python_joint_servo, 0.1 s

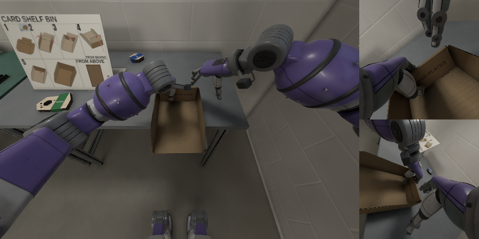R joints 91 51 -60 116 67 -63 5, 522 -99 971, 17 0 -98, 60 79 11, 96, tips 15 -12 123, 22 106 124, 4 106 125, -12 107 122. L joints 81 25 -61 104 24 -86 59, 568 37 886, 7 0 -100, -100 5 -7, 16, tips 15 -35 122, 21 -65 124, 4 -66 123, -13 -68 122. Torso joints 407. Base. Head 0 55. Camera 167 0 1277, 57 0 -82, 0 -100 0
right.servo_j([1.590, 0.885, -1.040, 2.026, 1.162, -1.095, 0.095])
right.gripper.move(0.096)
right.move_thumb(0.015, -0.012, 0.123)
right.move_index(0.022, 0.106, 0.124)
right.move_middle(0.004, 0.106, 0.125)
right.move_ring(-0.012, 0.107, 0.122)
left.servo_j([1.416, 0.440, -1.067, 1.815, 0.413, -1.500, 1.021])
left.gripper.move(0.016)
left.move_thumb(0.015, -0.035, 0.122)
left.move_index(0.021, -0.065, 0.124)
left.move_middle(0.004, -0.066, 0.123)
left.move_ring(-0.013, -0.068, 0.122)
torso.move(0.407)
base.move(0.000, 0.000, 0.000)
head.move(0.000, 0.959)

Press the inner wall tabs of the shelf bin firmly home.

right.servo_j([1.589, 0.870, -1.033, 1.938, 1.291, -1.059, -0.073])
right.move_index(0.021, 0.106, 0.124)
right.move_ring(-0.013, 0.107, 0.122)
left.servo_j([1.419, 0.429, -1.065, 1.797, 0.406, -1.505, 1.029])
left.gripper.move(0.000)
left.move_thumb(0.017, -0.051, 0.116)
left.move_index(0.020, -0.050, 0.120)
left.move_middle(0.004, -0.060, 0.122)
left.move_ring(-0.013, -0.063, 0.122)
